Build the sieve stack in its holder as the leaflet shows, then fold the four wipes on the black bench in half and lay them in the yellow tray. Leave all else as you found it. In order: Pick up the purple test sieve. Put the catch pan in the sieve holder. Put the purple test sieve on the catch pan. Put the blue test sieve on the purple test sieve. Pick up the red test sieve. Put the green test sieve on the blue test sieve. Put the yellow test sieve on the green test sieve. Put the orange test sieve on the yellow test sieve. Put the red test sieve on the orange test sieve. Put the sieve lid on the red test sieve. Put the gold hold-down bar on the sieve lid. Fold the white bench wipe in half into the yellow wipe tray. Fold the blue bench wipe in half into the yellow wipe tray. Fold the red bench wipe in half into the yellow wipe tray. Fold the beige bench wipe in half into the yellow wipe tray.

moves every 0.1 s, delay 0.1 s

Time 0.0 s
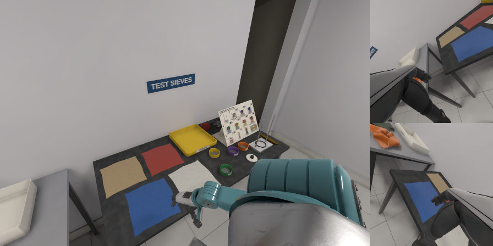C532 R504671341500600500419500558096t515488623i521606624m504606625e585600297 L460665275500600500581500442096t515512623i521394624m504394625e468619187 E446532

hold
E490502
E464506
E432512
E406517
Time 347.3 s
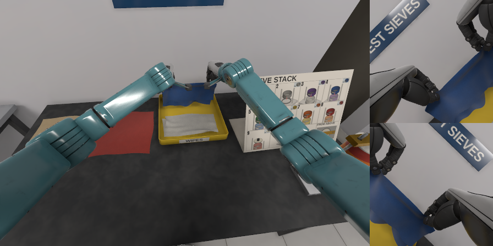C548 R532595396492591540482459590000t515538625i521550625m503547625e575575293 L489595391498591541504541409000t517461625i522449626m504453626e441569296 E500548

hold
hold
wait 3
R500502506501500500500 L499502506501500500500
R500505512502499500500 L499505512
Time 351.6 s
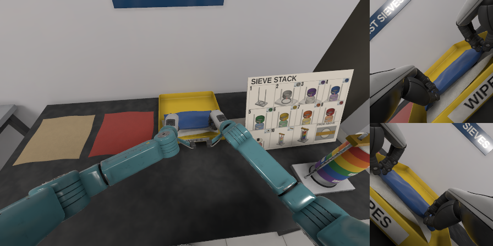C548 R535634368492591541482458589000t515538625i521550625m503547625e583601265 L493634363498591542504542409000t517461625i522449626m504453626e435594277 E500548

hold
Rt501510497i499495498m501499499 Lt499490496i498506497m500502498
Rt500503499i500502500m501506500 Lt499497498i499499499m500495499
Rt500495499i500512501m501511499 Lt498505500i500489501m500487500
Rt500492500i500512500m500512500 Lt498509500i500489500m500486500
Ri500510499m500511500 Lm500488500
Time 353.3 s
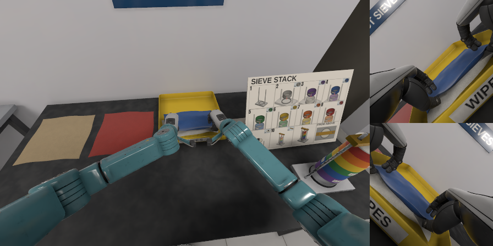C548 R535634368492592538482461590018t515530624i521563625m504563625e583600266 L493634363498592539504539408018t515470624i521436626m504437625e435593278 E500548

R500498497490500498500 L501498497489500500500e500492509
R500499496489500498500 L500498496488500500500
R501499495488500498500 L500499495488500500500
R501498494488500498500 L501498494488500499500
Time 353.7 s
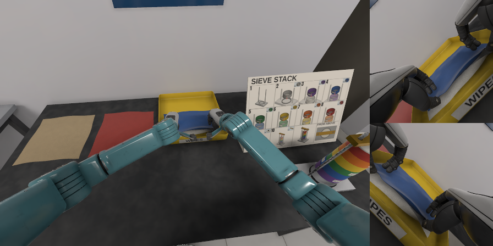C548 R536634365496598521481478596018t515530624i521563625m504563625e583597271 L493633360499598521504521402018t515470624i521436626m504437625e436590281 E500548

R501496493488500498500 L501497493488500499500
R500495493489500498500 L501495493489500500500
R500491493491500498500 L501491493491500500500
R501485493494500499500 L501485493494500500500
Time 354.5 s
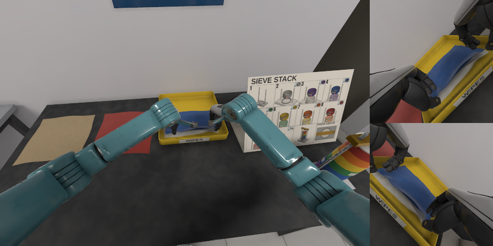C548 R536624358499600502480498598018t515530624i521563625m504563625e584592277 L494624353500600501504501400018t515470624i521436626m504437625e436586285 E500548

R497484492502500500500 L498484492502500500500
R497484492 L498484492502500500500
R498486491501500500500 L497485492
R498486492502500501500 L498487492502500500500
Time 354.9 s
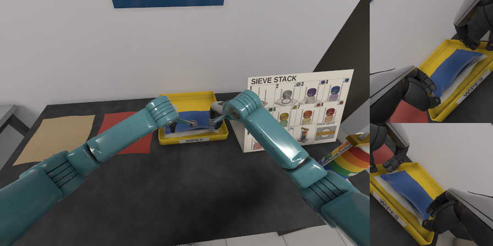C548 R535617355499600504480496598018t515530624i521563625m504563625e586592276 L493617350500600504504504400018t515470624i521436626m504437625e433585285 E500548

R498488492502500501500 L498488492
R498489492502500500500 L498489491502500501500
R498490492 L498489492
R499490491501500500500 L498490492501500500500
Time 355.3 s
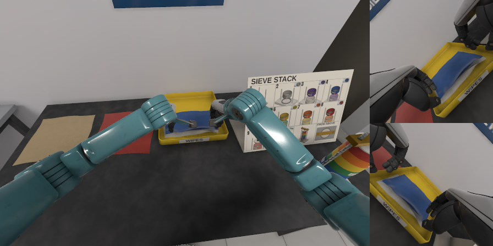C548 R535612351499600508480492598018t515530624i521563625m504563625e588592275 L492612346500600507504507400018t515470624i521436626m504437625e431585284 E500548

R499493493 L499492494501500500500
R499497497501500500500
L500500499
R500500500
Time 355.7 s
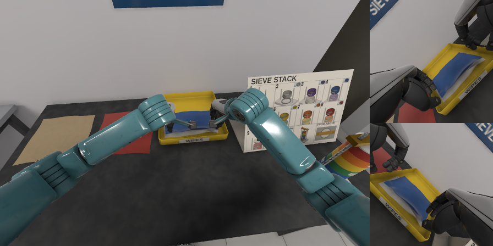C548 R534609349499600509480491598018t515530624i521563625m504563625e588592275 L492609344500600509504509400018t515470624i521436626m504437625e430585284 E500548

hold
B500504501
B499515505
B498530510
B497543515
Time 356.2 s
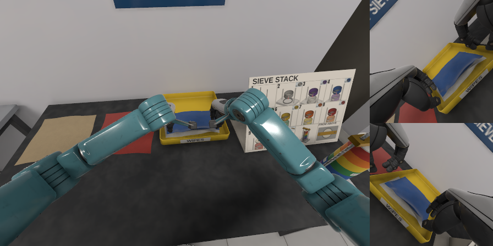C548 R534609349498600509480491598018t515530624i521563625m504563625e587593275 L491609344499600508504508400018t515470624i521436626m504437625e429585284 E500548

B496552518
B496555519
B497553518
B497546515
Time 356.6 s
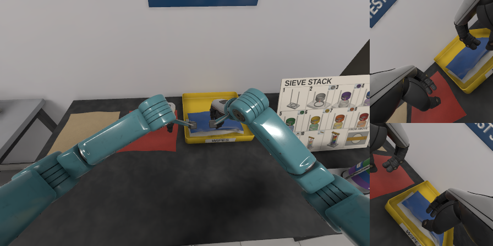C548 R534609349499600509480491598018t515530624i521563625m504563625e588593275 L492609344499600508504508400018t515470624i521436626m504437625e430585284 E500548

B498535512
B499520507
hold
hold
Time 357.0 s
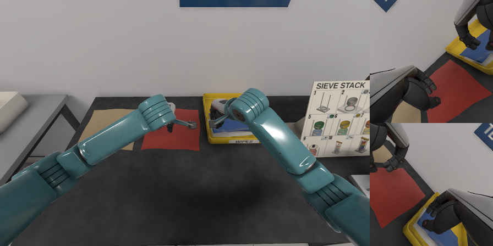C548 R535609349499600509480491598018t515530624i521563625m504563625e589592275 L492609344500600508504508400018t515470624i521436626m504437625e431585284 E500548

hold
hold
hold
hold
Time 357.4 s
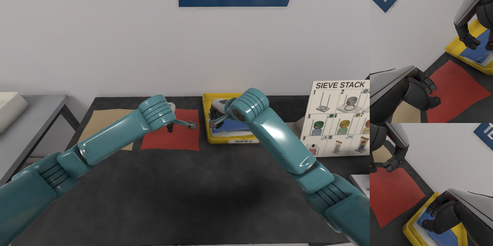C548 R534609349499600509480491598018t515530624i521563625m504563625e588592275 L492609344500600508504508400018t515470624i521436626m504437625e430585284 E500548

hold
R495501502t500496500i500504500m500504500 L495500503t500504500i500496500m500496500
R489502504500501500500t500491500i500510500m500510500 L489501507500501500500t500510500i500491500m500490500
R486502506499502500500t500486500i500515500m500514500 L486502510499502500500t500515500i500486500m500485500
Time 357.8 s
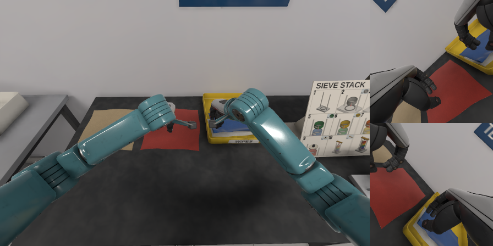C548 R533609350499600509480491598020t515529624i521564625m504564625e587593275 L491609344499600508504508400020t515471624i521436626m504436625e429585284 E500548

R486503507499502500500t500483500i500517500m500516500 L485503510499502500500t500517500i500483500m500483500
R485504508500502500500t500482500i500517500m500517500 L485503511500502500500t500518500i500482500m500483500
R483505508500502500500t500484500i500515500m500515500 L483504512500502500500t500515500i500485500m500486500
R481506508499503500500i500509500 L482506513499502500500
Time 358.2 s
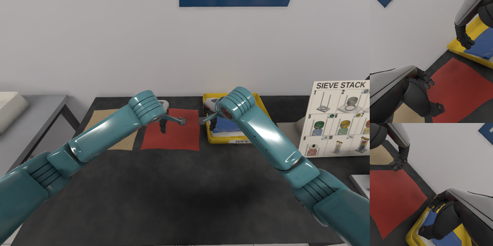C548 R527611352499600508483492598057t515511625i521583626m504583626e581592278 L485610349500600508501508400058t515489625i521416626m504416625e425584283 E500548

R481507510499503500500 L481508514499503500500
R482510511499503500500 L482509516499503500500
R483512511499503500500 L482511516499503500500
R484513512499503500500 L484513516499503500500
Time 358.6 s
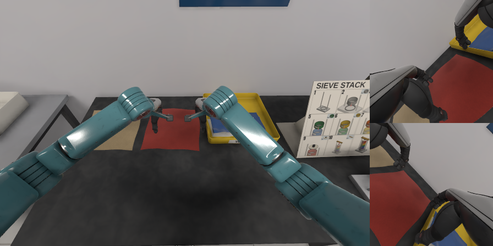C548 R519614356499600506487494599076t515501625i521592626m504592626e573591281 L477613355500600506497506400076t515499625i521408626m504408625e420583283 E500548

R486513512499504500500 L485514516499503500500
R490514511499504500500 L489514515500504500500
R493514511500503500500 L492514514500504500500
R496515510500502500500 L496514513499503500500
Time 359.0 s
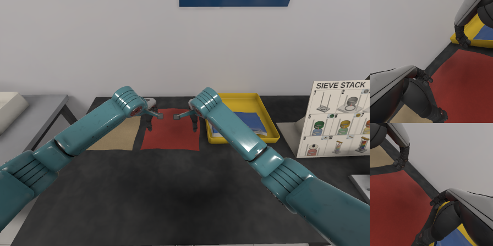C548 R513620361500600504493496600076t515501625i521592626m504592626e565589283 L471619361500600504492504400076t515499625i521408626m504408625e418582282 E500548

R499514509499502500500 L498514511
R500514508 L499515509499501500500
R500513507 L500515508
R500513506500500500500 L501514507
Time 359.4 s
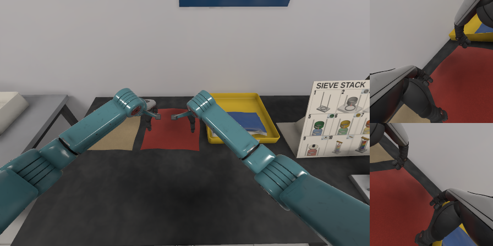C548 R512626365500600503496497600076t515501625i521592626m504592626e561588284 L469626366500600503489503401076t515499625i521408626m504408625e421582283 E500548

R500512505499500500500 L500513506
R500511505 L500512505499500500500
R501509504 L500511504
R501506502
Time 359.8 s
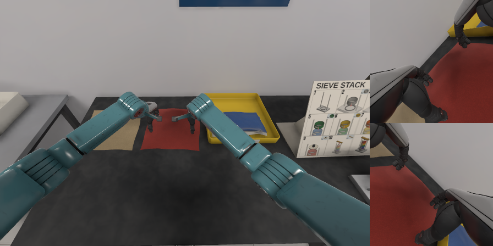C548 R512632368500600501496499600076t515501625i521592626m504592626e559587285 L469631369500600502489502401076t515499625i521408626m504408625e424582284 E500548

L501502500
hold
hold
R500502501 L500502500
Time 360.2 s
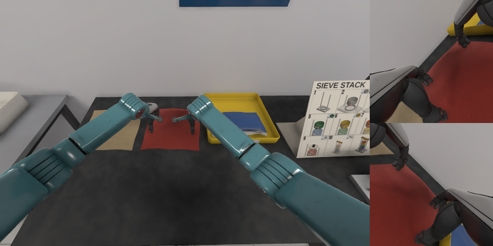C548 R513633368500600502496498600076t515501625i521592626m504592626e559587285 L470633370500600501489501401076t515499625i521408626m504408625e425582285 E500548

R500504501 L500504501
R500506501 L500506501
R500507501 L500508501
R499507501e501498502 L499509501
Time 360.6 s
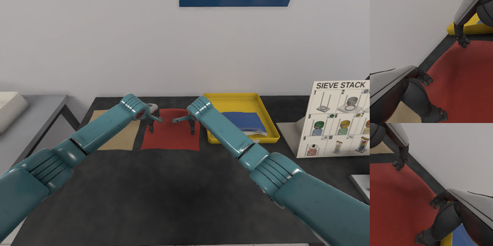C548 R513635369500600502496498600076t515501625i521592626m504592626e558587285 L470634370500600501489501401076t515499625i521408626m504408625e426583285 E500548

R500507500e503497503 L499508500
R501506500e503497502 L500506500
R500505500e502498502 L501504500
R500503500 L500503500
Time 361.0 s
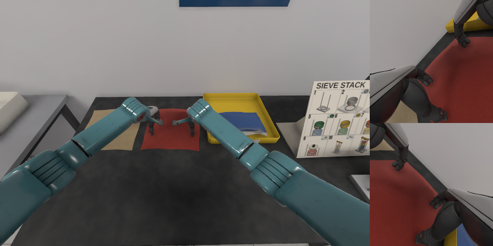C548 R512638369500600502495498600076t515501625i521592626m504592626e559586286 L469638370500600501489501401076t515499625i521408626m504408625e427584284 E500548

hold
Rt501505500i500497500m500498499 Lt501500500
Rt501509501i500495501m500497500
Rt501511501i500494501m500496500
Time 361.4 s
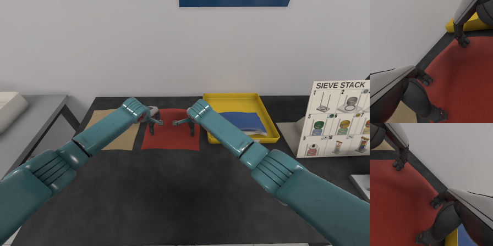C548 R512638369500600501496499600075t515501624i521590626m504591625e559585286 L469638370500600501489501401076t515499624i521408626m504408625e427584284 E500548

Rt501500500i500503499m500502500
Ri500505499
Rt501497499i500503499m500499500 Li500499500m500501500
R501502500500500500500t500504500i500495500m500492500 Lt501494500i500504500m500506500
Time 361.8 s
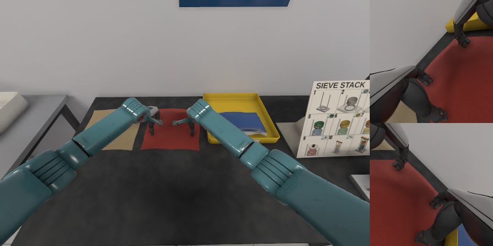C548 R512638369500600501496499600075t515502625i521591625m504592625e559585286 L469638370500600501489501401076t515499624i521408626m504408625e427584284 E500548

R501502500499499500500t500511500i500488500m500488500 L500502500499499500500t501489500i500510500m500512500
Rt500513500i500488500m500488500 Lt500488500i500510500m500512500
Rt500512500i500488500m500488500 Lt500488500i500510500m500512500
Rt500511500i500495500m500489500 Lt500489500i500511500m500512500
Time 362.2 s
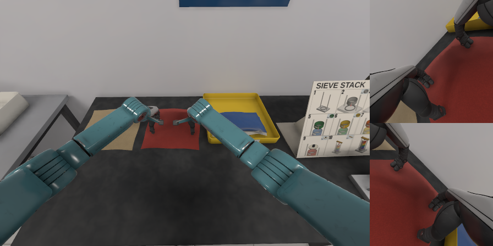C548 R512638369500600501495499600056t515510624i521580625m504582625e559585286 L470638370500600501489501401059t515491624i521417626m504417625e427583285 E500548

Rt500510500i500495500m500495500 L499503500499500500500t500489500i500510500m500505500
Rt500504500i500499500 L499503500i500506500m500505500
Rt501504499i500495499m500499499 Lt500497500i500506499
Rt501509499i500493499m500496499 Lt500501500i500504499m500501500
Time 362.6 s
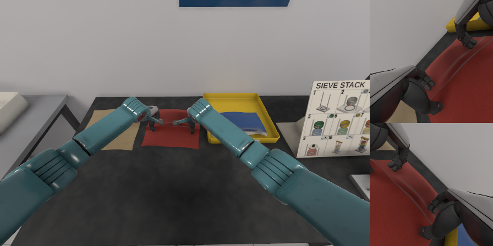C548 R512638369500600500495500600046t515514625i521574625m504575625e559585287 L470638371500600501489501401041t515480625i521423626m504426625e427583285 E500548

Rt501512498i500491498m500495499 Lt501496499i500507499m500502499
R500502501t501512499m500495500 Lt501491498i500507499m500504499
Rt501511499i500495500m500496500 Lt501489498i500508499m500505499
Rt501509499i500496500m500496500 L500502500t501490499
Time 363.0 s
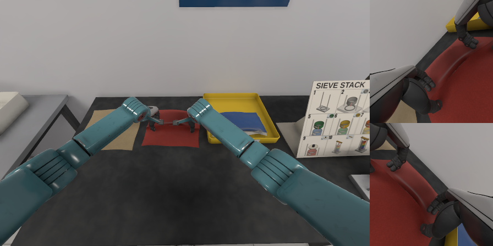C548 R512638369500600500495500600031t515522624i521565623m504570625e559585287 L470638371500600501489501401031t516475623i521429625m504429625e427583285 E500548

Rm500496500 Lt500496500m500503500
Rt500503500i500498500 Lt499500500
R500502500499501500500m500497500 Lt499502501
Rt499498501i500500501 Lt499503501i500502500m500501500
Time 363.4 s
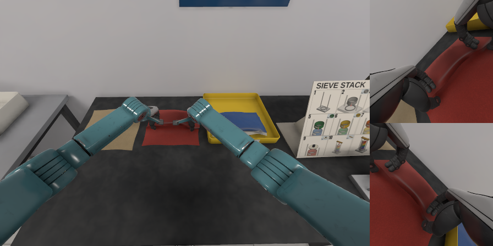C548 R512638369500600500495500600022t516528623i521562624m504567625e559585286 L470638371500600501489501401022t516469623i521433625m504432624e427583285 E500548

Lt500503501
hold
Rt500498500m500497500 L500502499499500500500
Lt500502500i500501500
Rt500497500 Lt500503501m500500501
R501499499 L499499500
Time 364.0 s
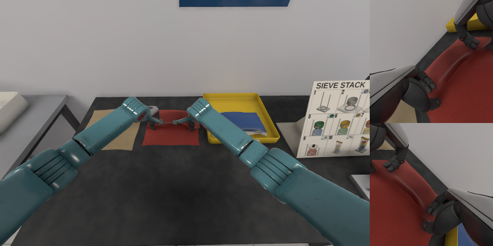C548 R512638369500600500495500600023t515526624i521562625m504566625e558585287 L470638370500600500489500401024t515473624i521433625m504433624e428583285 E500548

R501496500m500498500 L499495500e497495503
R500494501500500500500 L500494501m500501500
Rt500499501i500508501m500506501 L500496501t500502500i500496501m500497500
Rt500497501i500510501m500508501 Lt500504500i500494501m500495500
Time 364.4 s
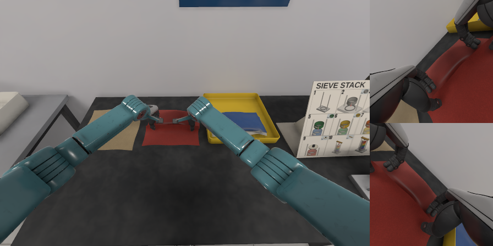C548 R512637369500600500495500600024t515524624i521562625m504565625e559584287 L469637371500600500489500401026t515475625i521434625m504433625e427582285 E500548

Rm500507500 Lm500495500
Ri500504500 Li500497500
Rt500501500i500500499m500499500 Lt500499500i500500499m500501500
Rt500495500i500505500m500504500 Lt500505500i500495500m500495500
R500499501t500492500i500508500m500507500 L500499501t500508500i500492500m500492500
